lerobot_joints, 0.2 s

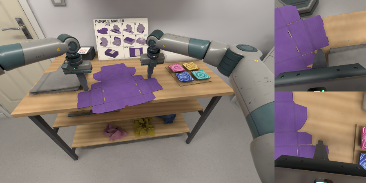R joints 92 30 -90 81 -99 83 -129, 759 -191 15, 22 0 -97, -1 -100 0, 0. L joints 97 32 -98 82 -84 86 -131, 698 203 12, 1 0 -100, 2 100 0, 0. Torso joints 531. Base. Camera 139 -13 462, 73 -12 -68, -16 -99 0
{"right_j1.pos": 92.1, "right_j2.pos": 30.5, "right_j3.pos": -89.9, "right_j4.pos": 80.7, "right_j5.pos": -98.7, "right_j6.pos": 83.0, "right_j7.pos": -128.5, "right_grip.pos": 0, "left_j1.pos": 97.0, "left_j2.pos": 32.0, "left_j3.pos": -97.6, "left_j4.pos": 82.5, "left_j5.pos": -84.2, "left_j6.pos": 86.3, "left_j7.pos": -131.1, "left_grip.pos": 0, "t1.pos": 530.9, "forward.pos": 0.0, "left.pos": 0.0, "turn_left.pos": 0.0}

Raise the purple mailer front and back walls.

{"right_j1.pos": 92.1, "right_j2.pos": 33.0, "right_j3.pos": -89.4, "right_j4.pos": 84.0, "right_j5.pos": -92.7, "right_j6.pos": 88.3, "right_j7.pos": -128.2, "right_grip.pos": 0, "left_j1.pos": 97.1, "left_j2.pos": 32.9, "left_j3.pos": -97.6, "left_j4.pos": 85.6, "left_j5.pos": -84.0, "left_j6.pos": 86.5, "left_j7.pos": -128.8, "left_grip.pos": 0, "t1.pos": 530.6, "forward.pos": -0.1, "left.pos": 0.0, "turn_left.pos": 0.0}
